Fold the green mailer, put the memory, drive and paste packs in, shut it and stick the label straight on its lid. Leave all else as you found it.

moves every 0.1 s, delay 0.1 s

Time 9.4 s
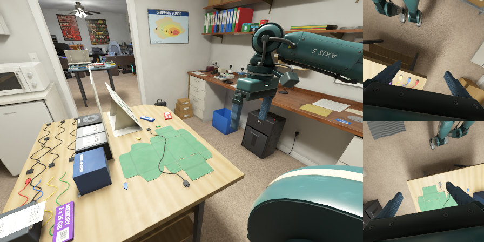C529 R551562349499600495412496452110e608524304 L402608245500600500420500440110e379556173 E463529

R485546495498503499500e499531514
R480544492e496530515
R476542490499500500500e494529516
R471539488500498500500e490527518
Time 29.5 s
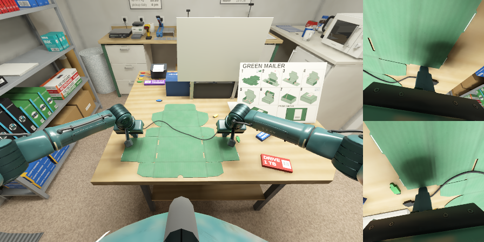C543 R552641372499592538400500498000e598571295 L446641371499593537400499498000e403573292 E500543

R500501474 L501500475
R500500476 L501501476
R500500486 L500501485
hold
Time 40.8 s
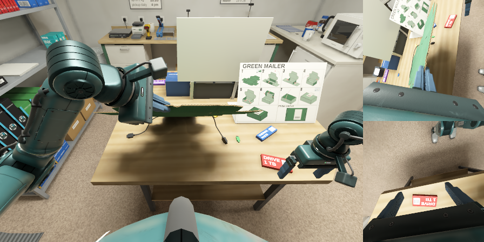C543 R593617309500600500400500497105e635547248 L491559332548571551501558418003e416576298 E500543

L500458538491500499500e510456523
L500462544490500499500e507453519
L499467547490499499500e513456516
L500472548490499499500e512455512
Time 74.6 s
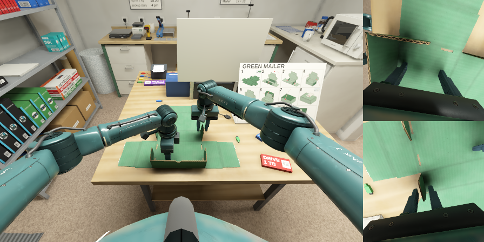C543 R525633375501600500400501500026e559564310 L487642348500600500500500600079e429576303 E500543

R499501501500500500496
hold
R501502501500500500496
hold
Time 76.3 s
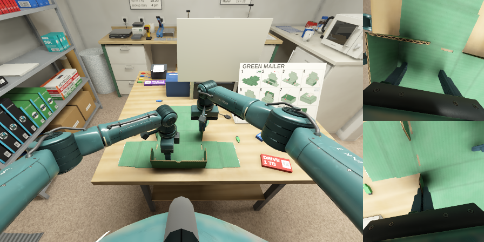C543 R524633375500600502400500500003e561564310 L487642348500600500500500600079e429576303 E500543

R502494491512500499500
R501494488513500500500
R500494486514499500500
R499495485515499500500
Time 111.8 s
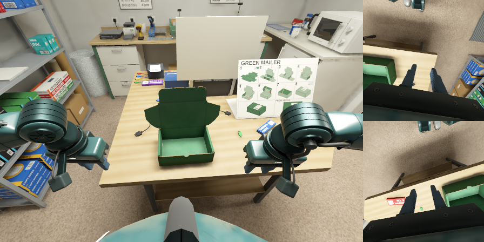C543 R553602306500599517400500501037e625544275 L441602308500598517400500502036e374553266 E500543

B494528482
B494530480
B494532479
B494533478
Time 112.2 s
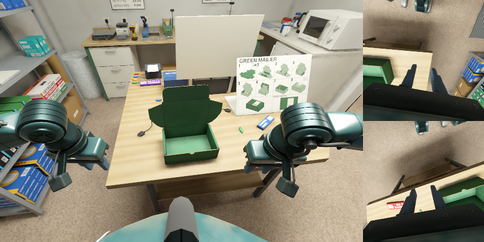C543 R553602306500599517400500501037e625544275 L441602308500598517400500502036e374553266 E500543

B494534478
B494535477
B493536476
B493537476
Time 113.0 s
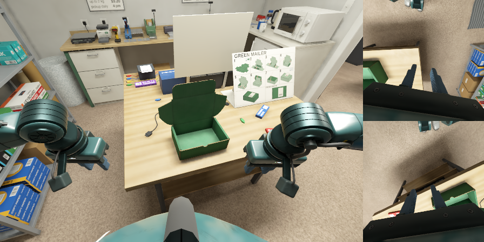C543 R553602306500599517400500501037e623544273 L441602308500598517400500502036e372553267 E500543

B492540474
B493540474
B493540474
B493540474
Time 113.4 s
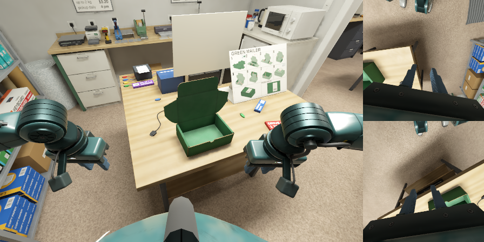C543 R553602306500598517400500501037e623544273 L441602308500598517400500502036e372553267 E500543

B493539474
B493539474
B492539474
B493538475
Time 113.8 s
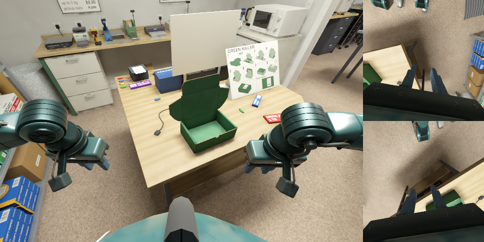C543 R553602306500599517400500501037e623544273 L441602308500598517400500502036e372553267 E500543

B493537476
B493537476
B493536476
B494534477
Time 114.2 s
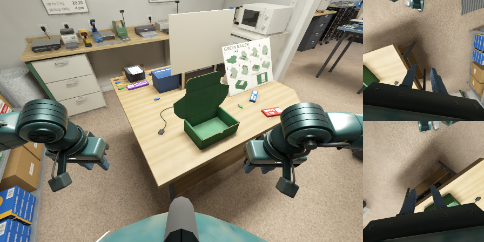C543 R553602306500599517400500501037e625544275 L441602308500598517400500502036e374553266 E500543

B494533478
B494532479
B494530480
B494529482
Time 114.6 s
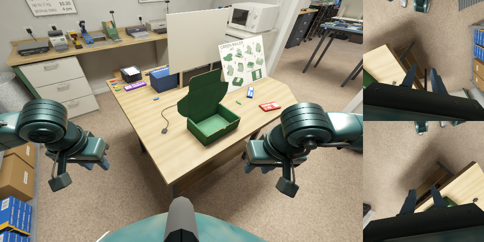C543 R553602306500599517400500501037e625544275 L441602308500598517400500502036e374553266 E500543

B495527482
B495526483
B495524484
B496522486
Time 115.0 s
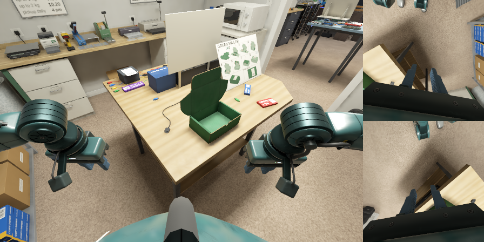C543 R553602306500599517400500501037e624544274 L441602308500598517400500502036e373553266 E500543

B496519487
B497518488
B497516490
B497514491
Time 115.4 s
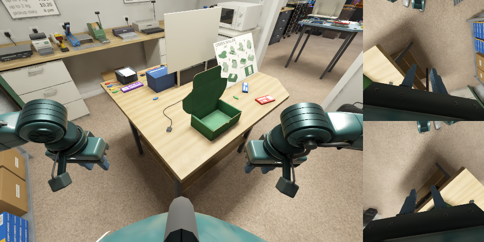C543 R553602306500599517400500501037e625544275 L441602308500598517400500502036e374553266 E500543

B497511493
B498509494
B499507495
B499505497
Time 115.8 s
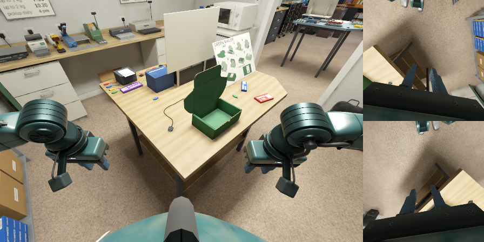C543 R553602306500598517400500501037e625544275 L441602308500598517400500502036e374553266 E500543

hold
hold
hold
hold
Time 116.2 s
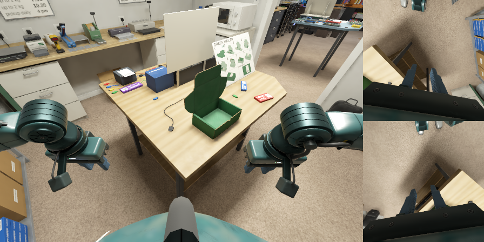C543 R553602306500599517400500501037e625544275 L441602308500598517400500502036e374553266 E500543

hold
hold
B501502499
B502504496
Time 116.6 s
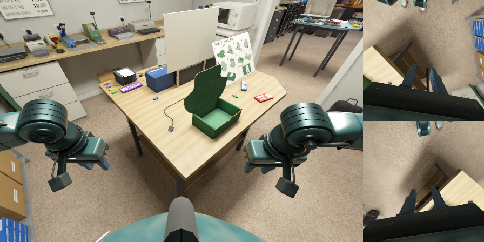C543 R553602306500599517400500501037e625544275 L441602308500598518400500502036e374553266 E500543

B503507493
B505511491
B506514488
B508517486
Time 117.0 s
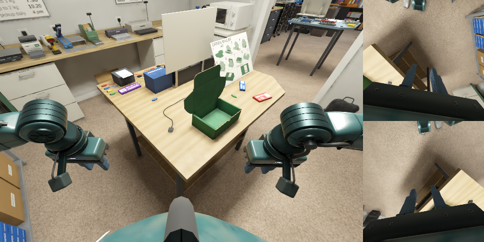C543 R553602306500598517400500501037e626544275 L441602308500598518400500502036e375553265 E500543

B509519483
B510522481
B511524479
B513526477
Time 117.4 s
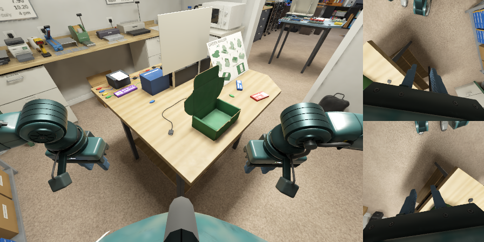C543 R553602306500598517400500501037e625544275 L441602308500598517400500502036e374553266 E500543

B514528475
B515531473
B516533471
B516534470
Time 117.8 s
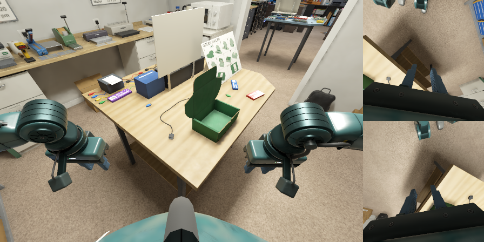C543 R553602306500598517400500501037e625544275 L441602308500598517400500502036e374553266 E500543

B517535469
B518536468
B518537467
B518538467
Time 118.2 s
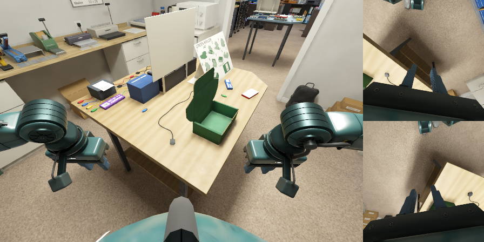C543 R553602306500599517400500501037e625544275 L441602308500598517400500502036e374553266 E500543

B518538466
B519538466
B519538466
B518538467
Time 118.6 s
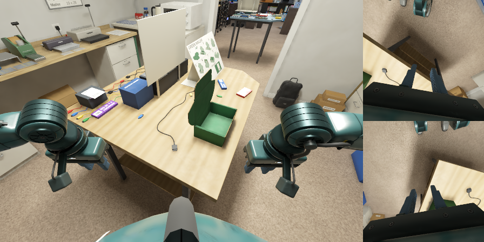C543 R553602306500599517400500501037e625544275 L441602308500598517400500502036e374553266 E500543

B518538467
B518537468
B517535469
B516534470
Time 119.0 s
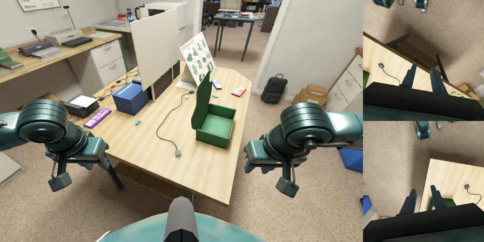C543 R553602306500599517400500501037e625544275 L441602308500598517400500502036e374553266 E500543

B516533471
B515531473
B514529475
B513527477
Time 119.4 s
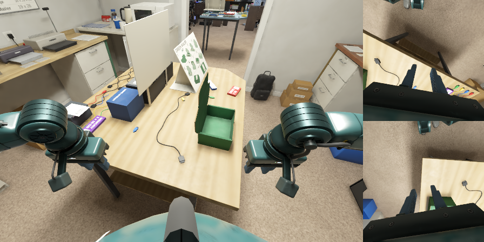C543 R553602306500599517400500501037e626544275 L441602308500598517400500502036e376553264 E500543

B512524478
B510522480
B509519483
B508517486
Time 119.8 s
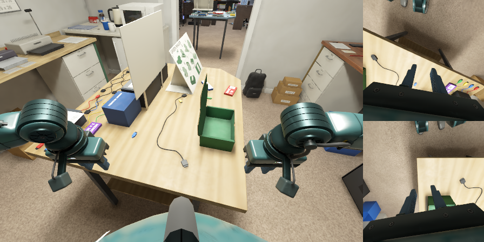C543 R553602306500599517400500501037e626544275 L441602308500598517400500502036e375553265 E500543

B506514488
B505511490
B504508493
B502505496
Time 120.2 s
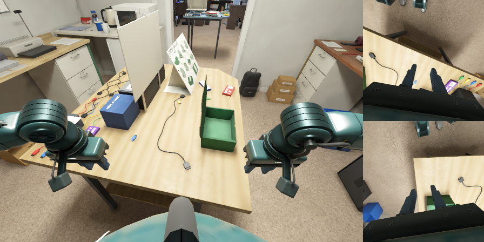C543 R553602306500599517400500501037e625544275 L441602308500598517400500502036e374553266 E500543

hold
hold
hold
hold
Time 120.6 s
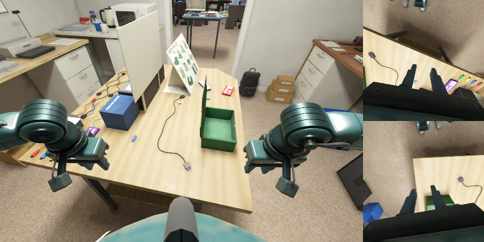C543 R553602306500599517400500501037e625544275 L441602308500598517400500502036e374553266 E500543

hold
L482500516498501500540
L463500532497503500540
L455500538496504500540
L456500538496504500533
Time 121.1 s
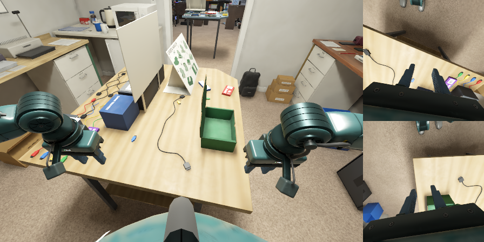C543 R553602306500599517400500501037e625544275 L431602317501599514400500504053e372551262 E500543

L457501538496503500500
L457503538496503501500
L457506538497503501500
L458509537497503501500
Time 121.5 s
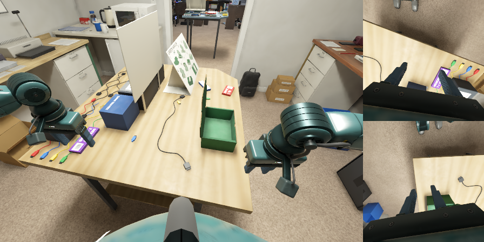C543 R553602306500598517400500501037e625544275 L414603332501600508400501509082e373551264 E500543

L458514536496504501500
L459518536496504501500
L460520536497503501500e518503528
L463519534498502502500
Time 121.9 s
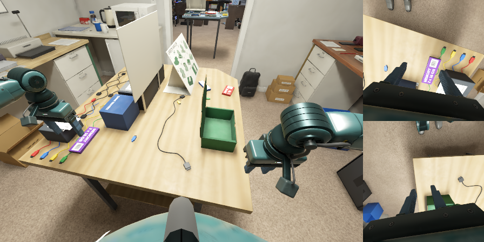C543 R553602306500598517400500501037e625544275 L393610349502600501401502515082e381554277 E500543

L477512521
hold
hold
hold
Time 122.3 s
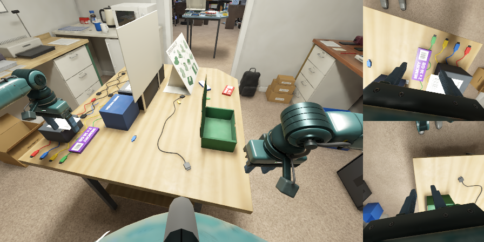C543 R553602306500599517400500501037e625544275 L385614356500600500401501516082e384555282 E500543

hold
hold
L500500500
hold
L500500501
